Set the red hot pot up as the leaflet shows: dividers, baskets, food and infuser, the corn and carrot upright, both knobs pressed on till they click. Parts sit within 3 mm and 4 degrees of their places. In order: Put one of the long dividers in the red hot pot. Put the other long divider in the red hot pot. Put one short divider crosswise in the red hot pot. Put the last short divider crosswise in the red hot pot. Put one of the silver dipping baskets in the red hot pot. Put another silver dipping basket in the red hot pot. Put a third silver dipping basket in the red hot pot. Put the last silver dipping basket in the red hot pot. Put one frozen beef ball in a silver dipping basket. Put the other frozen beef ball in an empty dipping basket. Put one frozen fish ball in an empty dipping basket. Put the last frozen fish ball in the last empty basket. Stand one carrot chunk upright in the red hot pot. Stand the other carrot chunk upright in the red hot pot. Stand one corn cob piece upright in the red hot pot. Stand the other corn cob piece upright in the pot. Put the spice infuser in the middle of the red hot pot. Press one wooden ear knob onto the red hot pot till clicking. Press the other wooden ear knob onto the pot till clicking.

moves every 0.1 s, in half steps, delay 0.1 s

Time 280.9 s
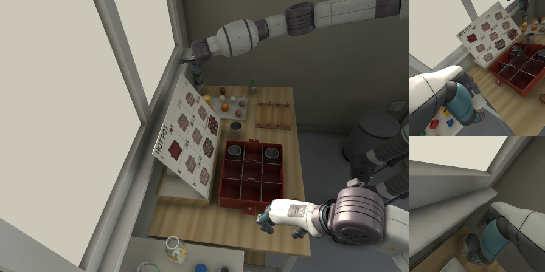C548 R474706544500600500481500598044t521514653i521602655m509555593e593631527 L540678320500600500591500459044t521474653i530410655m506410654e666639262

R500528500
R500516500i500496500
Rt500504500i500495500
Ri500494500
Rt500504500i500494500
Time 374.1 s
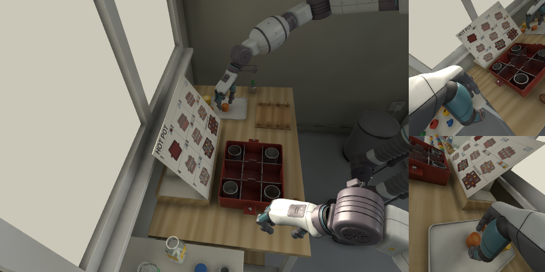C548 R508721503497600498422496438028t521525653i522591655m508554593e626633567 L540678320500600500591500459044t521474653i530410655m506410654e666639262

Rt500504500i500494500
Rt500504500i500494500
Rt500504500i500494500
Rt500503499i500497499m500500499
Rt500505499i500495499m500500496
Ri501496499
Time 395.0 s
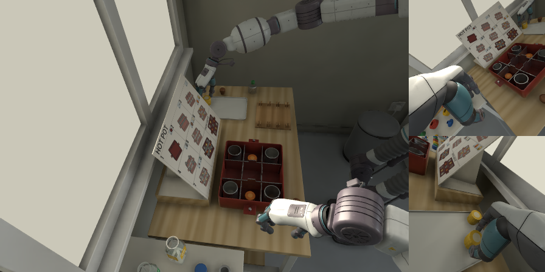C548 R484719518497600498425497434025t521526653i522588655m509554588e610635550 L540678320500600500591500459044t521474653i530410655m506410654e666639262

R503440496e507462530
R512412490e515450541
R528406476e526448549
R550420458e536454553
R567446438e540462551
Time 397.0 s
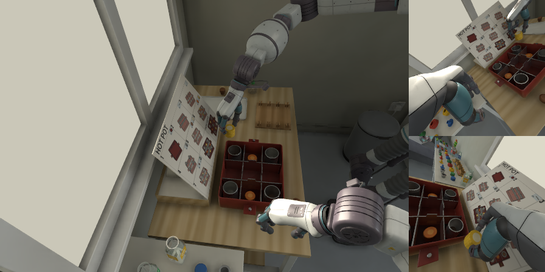C548 R509696436497600498425497434024t522527653i523588655m509554584e599622543 L540678320500600500591500459044t521474653i530410655m506410654e666639262

R505500387e460514424
R505498387e463512421
R505500389e467512419
R503502407e475510431
R503502434
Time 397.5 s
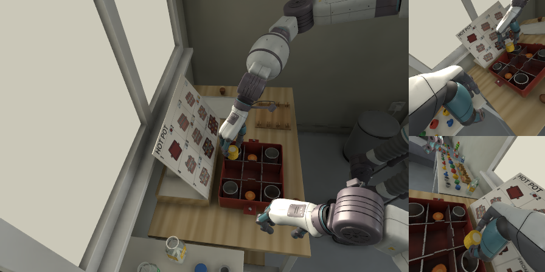C548 R510697406498600498425497434024t522527653i523588655m509554584e589626522 L540678320500600500591500459044t521474653i530410655m506410654e666639262

R504502466
hold
R500500502
hold
R498502500
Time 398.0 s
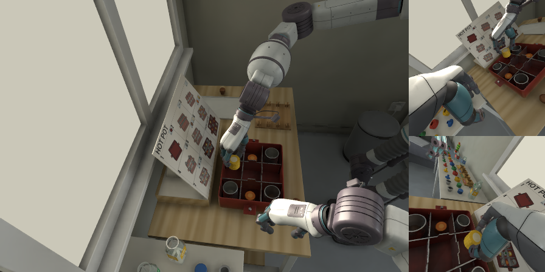C548 R511697397497600498425497434024t522527653i523588655m509554584e587627515 L540678320500600500591500459044t521474653i530410655m506410654e666639262

R498510500500500502500
R496524499
R498540500
R498550500
R502556500e506526491
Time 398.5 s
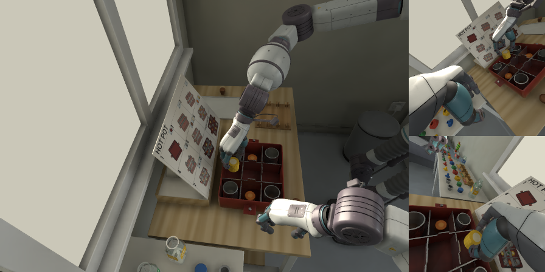C548 R510702397496600498425496434024t522527653i523588655m509554584e587630514 L540678320500600500591500459044t521474653i530410655m506410654e666639262

R500554500e506524491
R500544500e506520491
R502534500t501504500
R500516500t500501500i500499500
R500508500t500499500i500501500
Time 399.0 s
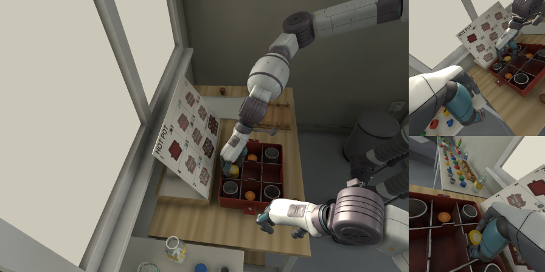C548 R510714397496600498425496434024t522527653i523587655m509554584e589636512 L540678320500600500591500459044t521474653i530410655m506410654e666639262

hold
Ri500501500
Rt500499500i500501500
Rt500498500i500503500m500500501
Rt500499500m500500505
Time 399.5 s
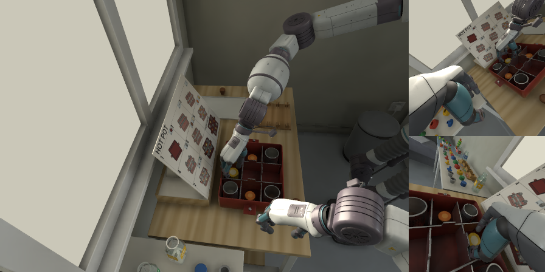C548 R510715397496600498425496434026t522525653i522589655m509554584e589636512 L540678320500600500591500459044t521474653i530410655m506410654e666639262

Rt500499500i499502500m500500507
Rm500500506
Rm500500504
R500496500
R500474500
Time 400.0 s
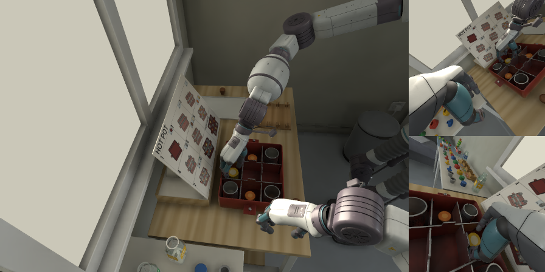C548 R510715397496600498425496434029t521524653i522592655m509554592e589636512 L540678320500600500591500459044t521474653i530410655m506410654e666639262

R502450502
R502444512
R503458531t500499500i500501500e501470533
R506474562t500495500i500505500e511474557
R507482592e523478579
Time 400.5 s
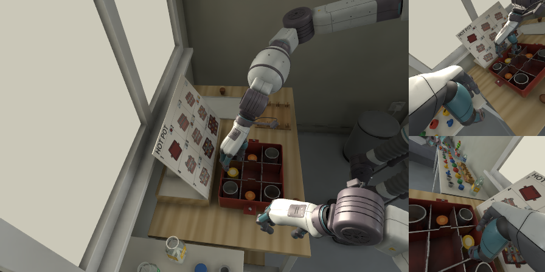C548 R511705400496600498425496434029t521524653i522593655m509554592e589631516 L540678320500600500591500459044t521474653i530410655m506410654e666639262

R510490609e534484589
R509494613e540484588
R510498611e543484582
R510500611e544484578
R508500611e546482577
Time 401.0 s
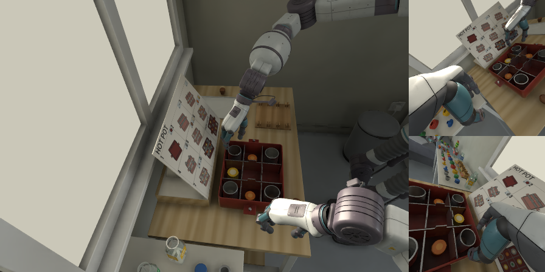C548 R513702427496600498425495434036t521519653i522597655m509554592e598627538 L540678320499600500591501459044t521474653i530410655m506410654e666639262

R508502611e547482573
R508498611e550480567
R507500613e552482564
R505500612e551482559
R502504610e546484552
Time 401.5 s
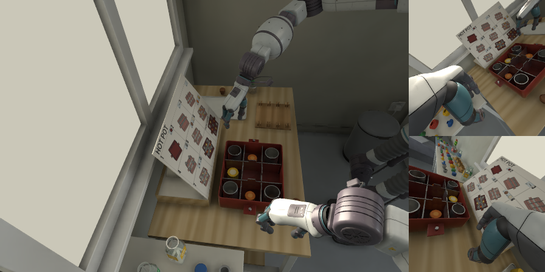C548 R515702456496600498425495434036t521519653i522597655m509554592e611622557 L540678320499600500591501459044t521474653i530410655m506410654e666639262

R488500609e539484543
R476498607e531486532
R459500601
R442500592
R421502572
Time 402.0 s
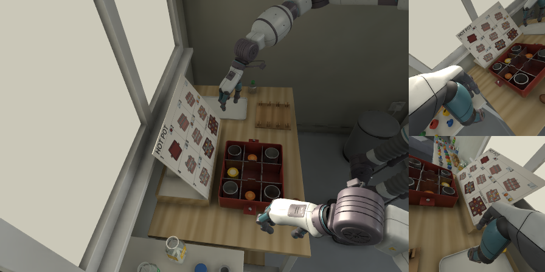C548 R512702484496600498425495434036t521519653i522597655m509554592e621619567 L540678320499600500591501459044t521474653i530410655m506410654e666639262

R404502551
R393504533e441514439
R391508522e433514426
R394520517
R403534512504502503500
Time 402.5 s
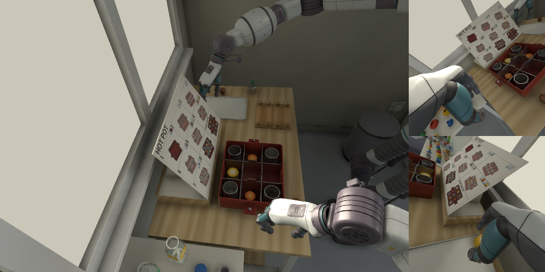C548 R488703498497600497425496434036t521519653i522597655m509554592e610623555 L540678320500600500591500459044t521474653i530410655m506410654e666639262

R434550507
R463550504
R485532504
R496510499
hold
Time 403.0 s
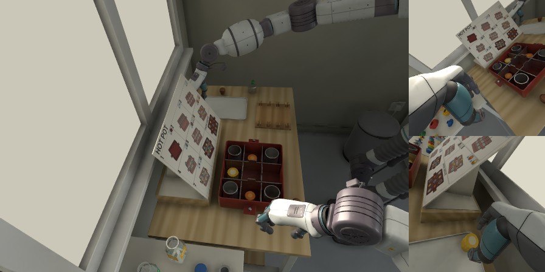C548 R473713500497600498425496434036t521519653i522597655m509554592e599632538 L540679320500600500591500459044t521474653i530410655m506410654e666639262

hold
hold
hold
R500512500
R502524498498498498500t500503500i500498500
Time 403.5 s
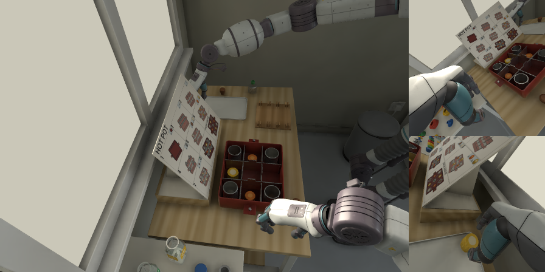C548 R473713500496600499425496434036t521519653i522597655m509554592e599631538 L540678320500600500591500459044t521474653i530410655m506410654e666639262

R502532498t500507500i500495500
R500530498t500506500i500495500
R500518500t500504500i500495500
R500506500t500503500i501494500
Rt500503500i501494500
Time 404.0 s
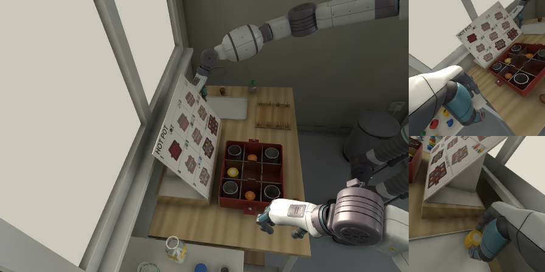C548 R473720500497600498425496434027t521525653i522592655m509554592e598635534 L540679320500600500591500459044t521474653i530410655m506410654e666639262

Rt500499500i500499500
Rt500503499i500497499m500500499
Rt500505499i500496499m500500496
Ri501495499
Rm500500496
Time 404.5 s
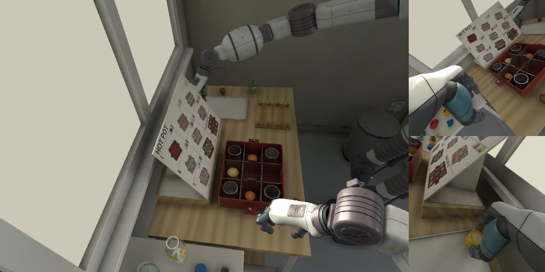C548 R473720500497600498425496434024t521526653i522588655m509554590e598635534 L540678320500600500591500459044t521474653i530410655m506410654e666639262

Rm500500496
Rt501505500m500500496
R500494500m500500497
R502470500e503476521
R504438499e506458537
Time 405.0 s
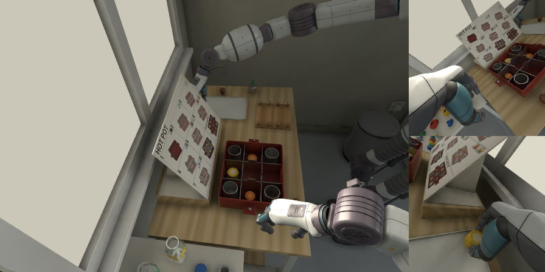C548 R473719500497600498425496434024t522527653i523588654m509554584e599635534 L540679320500600500591500459044t521474653i530410655m506410654e666639262

R518412499e518446560
R539406494e530444572
R566422491
R588444484
R602476473
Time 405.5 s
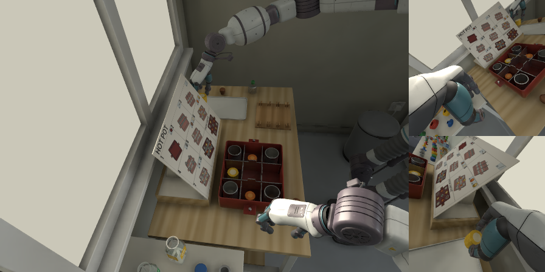C548 R483698498496600498425496434024t522527653i523588654m509554584e605622550 L540678320500600500591501459044t521474653i530410655m506410654e666639262

R602492458e554474564
R594500439
R582500423
R574502411
R565500405e494494497
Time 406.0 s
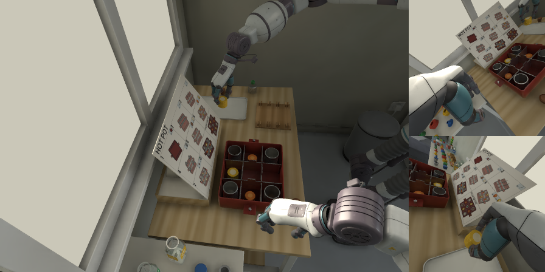C548 R507696483496600498425496434024t522527653i523588654m509554584e617616565 L540678320500600500591500459044t521474653i530410655m506410654e666639262

R557500402e486496487
R552500399e479502480
R548500397
R546500394
R544498394
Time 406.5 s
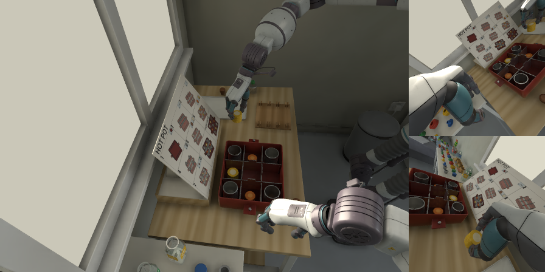C548 R520697457497600498425496434024t522527653i523588654m509554584e613617562 L540679320500600500591500459044t521474653i530410655m506410654e666639262

R546500396e469518458
R546500396e465518454
R544498396e464522449
R546502396e465528445
R544500396e465528441
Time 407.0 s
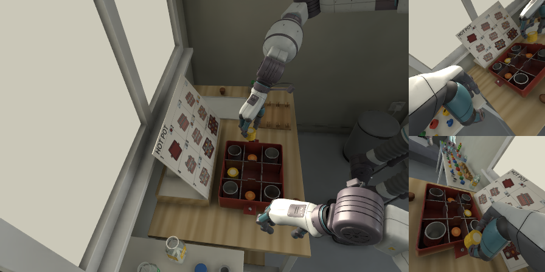C548 R532697430497600498425496434024t522527653i523588654m509554584e605622550 L540679320500600500591500459044t521474653i530410655m506410654e666639262

R544500396e464528435
R546500396e465528431
R544498396e466526427
R543500400e468526426
R537502415e475522433
